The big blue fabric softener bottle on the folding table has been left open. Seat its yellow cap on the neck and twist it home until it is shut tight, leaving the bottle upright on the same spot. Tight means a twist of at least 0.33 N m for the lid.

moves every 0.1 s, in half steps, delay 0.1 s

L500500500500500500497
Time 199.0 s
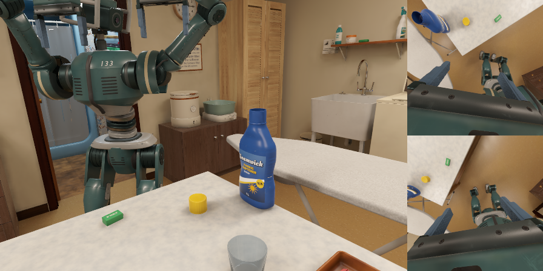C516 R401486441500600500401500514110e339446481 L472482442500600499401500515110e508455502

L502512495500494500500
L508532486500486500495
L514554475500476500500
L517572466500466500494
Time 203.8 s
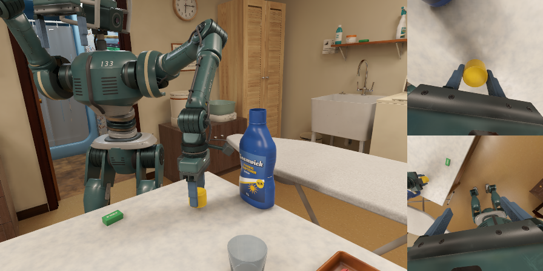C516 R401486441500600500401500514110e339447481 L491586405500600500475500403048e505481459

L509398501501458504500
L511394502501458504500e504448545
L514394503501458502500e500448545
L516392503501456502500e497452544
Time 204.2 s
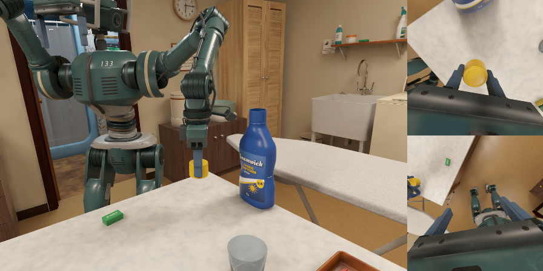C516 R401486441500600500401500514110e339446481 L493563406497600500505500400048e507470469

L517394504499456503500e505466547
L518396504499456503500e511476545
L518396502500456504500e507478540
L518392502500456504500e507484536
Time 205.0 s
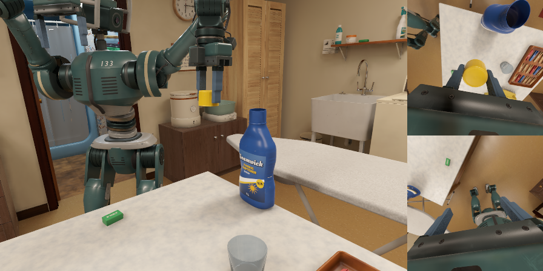C516 R401486441501600500401501514110e339446481 L503520408494600494564499423048e509462486

L592462519499456503500
L600484522498458501500
L598502521498466501500
L586510519498476501500
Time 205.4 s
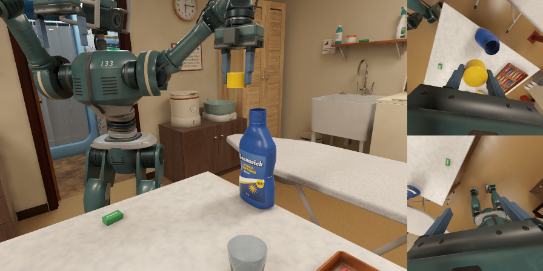C516 R401486441501600500401500515110e339446481 L523515412494599491584500446048e513464491

L563518513499488498500
L537522507499496498500
L514516503
hold
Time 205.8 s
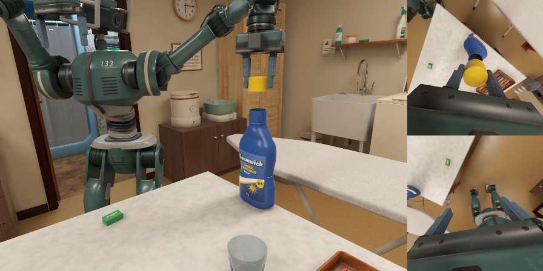C516 R401486441500600500401500515110e339446481 L533519414495599490587500451048e516468492

L500500500
hold
L500502500
L498516501
L499534503
L501542502
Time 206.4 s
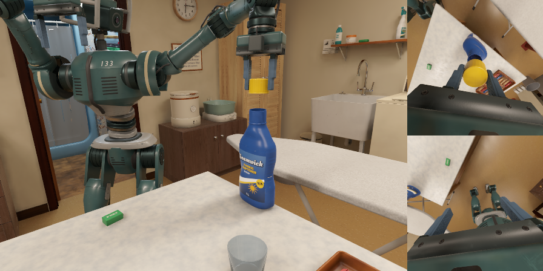C516 R401486441500600500401500514110e339446481 L532521414495599491587500450048e517469492

L500540500
L500530500e503504497
L499518498
L497508497502500499500
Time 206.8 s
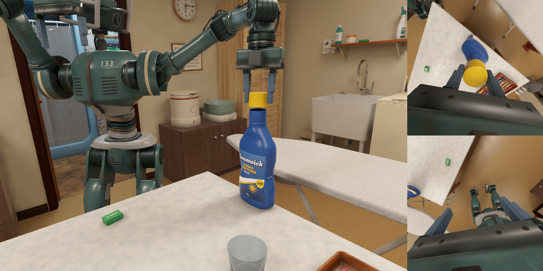C516 R401486441500600500401500514110e339446481 L532528414495599491587500450048e518471492

L497506497506500498500
L499504496509500495500
L499508498511500494500
L500518500511500494500
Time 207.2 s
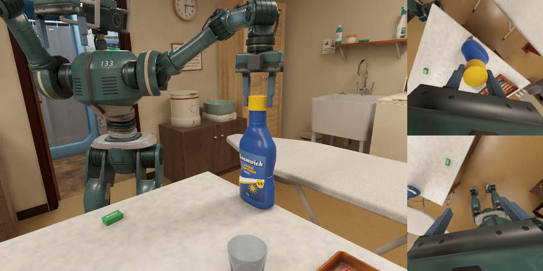C516 R401486441500600500401500514110e339446481 L532530414497600495587500450048e516469489

L500530500509500495500
L500536500
L500534500502500499500
L500522500
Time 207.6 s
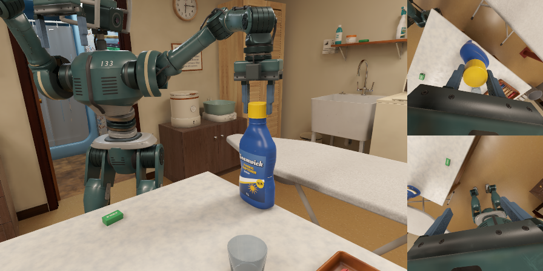C516 R401486441500600500401500514110e339446481 L532536414500600500587500450048e516471486

hold
hold
hold
L503510501500544500500
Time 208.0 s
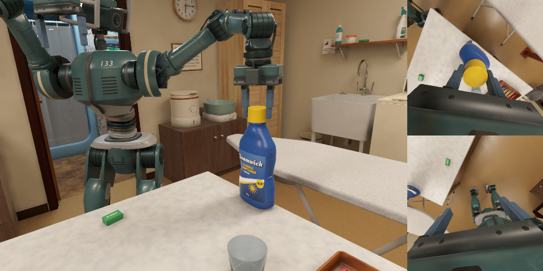C516 R401486441501600500401500515110e339446481 L532537414500600500587500450048e516471486

L503512501501588502500
L503512501503606501500e514524503
L503514501503608501500e511522502
L503516501503610501500e514524503
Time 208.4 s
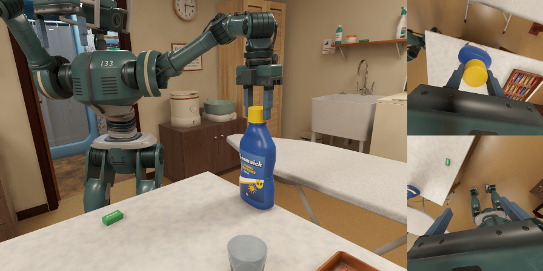C516 R401486441501600500401501515110e339447481 L532537414500600500545500411048e519475487

L503518501503612501500e514526503
L503518501503612501500
L503518501503610501500
L503518501503608501500
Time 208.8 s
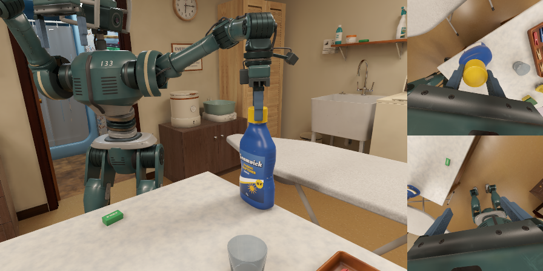C516 R401486441501600500401501515110e339446481 L532537414500600500467500405048e521480488

L503518501504610500500
L503518501504610500500
L503518501504610500500
L503518503504610500500
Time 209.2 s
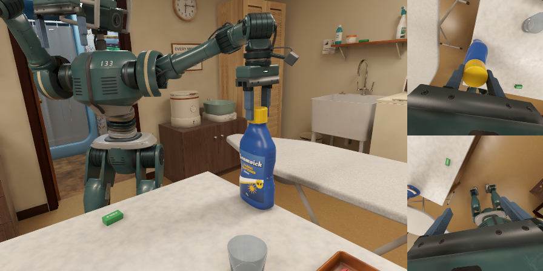C516 R401486441501600500401501515110e339446481 L532537414500600499406500465048e523484488

L503518503504610500500e504512499
L503518501504610500500e502508499
L503518501504610500500
L503518501504610500500
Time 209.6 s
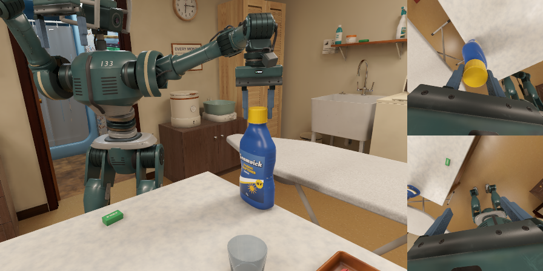C516 R401486441501600500401501514110e339446481 L532537414500600499406500533048e524486488

L503518501504610500500
L503518501504610500500
L503516503504604500500
L501510502502568499500
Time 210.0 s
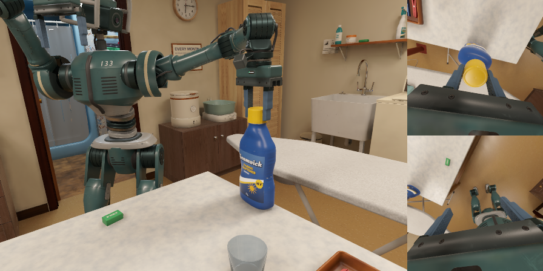C516 R401486441501600500401501514110e339446481 L532537413500600500456500590048e525488488

L501502502502528499515
L501500502
hold
L498498501
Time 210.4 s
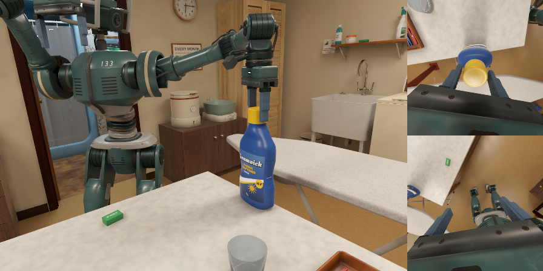C516 R401486441500600500401500515110e339446481 L532537414500600500476500597063e525488488

L500496500
L499480498
L497464499
L498458501
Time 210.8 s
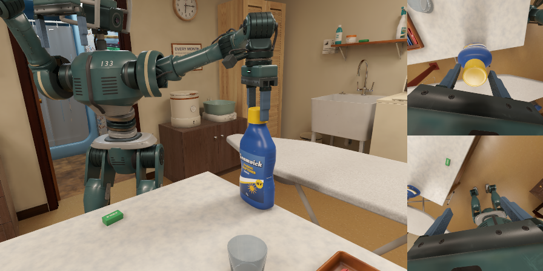C516 R401486441500600500401500515110e339446481 L532535414500600500476500597063e524486488

L498464501500500500468
L500480500
L500494500
hold
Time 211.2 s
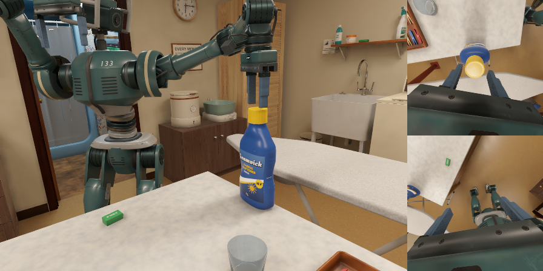C516 R401486441500600500401500514110e339446481 L532529414500600500476500597048e523484487

hold
hold
L500502500
L502508499
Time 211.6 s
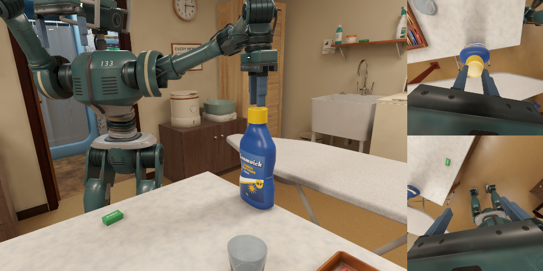C516 R401486441500600500401500514110e339446481 L532529414500600500476500597031e523484487

L502516499
L503526501
L505530502502504499500
L507538502504522500500
